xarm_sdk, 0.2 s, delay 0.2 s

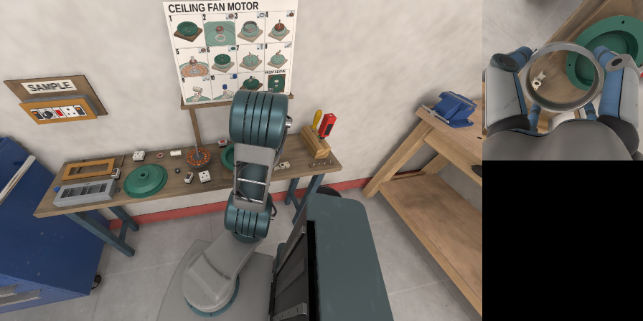R -16 -499 115, 1 -18 -98, 43 -89 17, 144, tips 0 -80 158, 81 0 158, 0 83 158, -82 0 158. Base. Head -78 48. Camera -44 86 707, 14 -66 -74, -98 -21 0
arm.set_servo_cartesian([-15.6, -498.8, 114.8, 170.3, 3.8, 24.9])
arm.set_gripper_position(761)
arm.move_thumb(0.0, -79.7, 158.1)
arm.move_index(80.8, 0.0, 158.5)
arm.move_middle(0.0, 82.8, 157.8)
arm.move_ring(-81.8, 0.0, 158.4)
base.move(0.0, 0.0, 0.0)
head.move(-77.9, 47.6)

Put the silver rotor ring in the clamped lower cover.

arm.set_servo_cartesian([69.1, -523.9, 111.4, 175.0, 0.5, 14.2])
arm.set_gripper_position(682)
arm.move_thumb(0.0, -48.4, 159.3)
arm.move_index(31.8, 2.0, 157.5)
arm.move_middle(-1.0, 30.9, 156.8)
arm.move_ring(-31.8, 2.0, 157.4)
base.move(-0.2, 0.0, 0.0)
head.move(-77.8, 47.6)
